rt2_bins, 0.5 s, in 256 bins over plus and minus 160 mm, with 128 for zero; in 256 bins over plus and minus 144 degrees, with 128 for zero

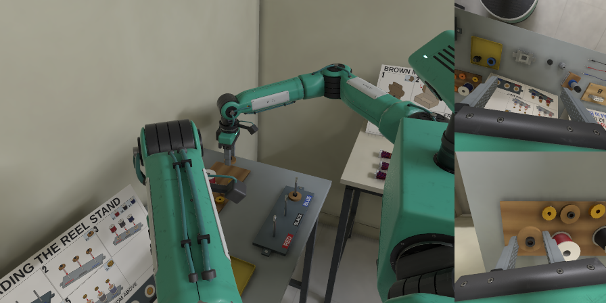R 649 -366 893, 1 0 -100, -9 100 0, 42. L 464 285 1169, 0 0 -100, 0 100 0, 110. Base. Camera 228 643 1644, 33 -77 -55, -93 -37 -3

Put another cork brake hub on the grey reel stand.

0 51 172 142 128 128 128 186 128 128 128 128 128 128 0 128 128 128
